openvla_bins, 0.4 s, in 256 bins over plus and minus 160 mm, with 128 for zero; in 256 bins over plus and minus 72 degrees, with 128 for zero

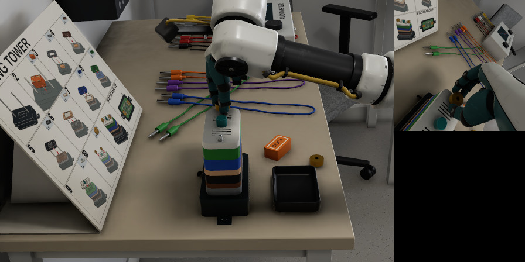R 44 -47 966, 8 87 49, -14 -48 87, 18, tips 17 32 124, 24 65 125, 6 64 125, -10 40 63, -21 39 57. Base. Camera 1441, -8 -87 -50

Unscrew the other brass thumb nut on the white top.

129 127 129 121 54 86 8 128 128 128 128 127 128 128 128 128 128 128 126 128 128 126 128 128 128
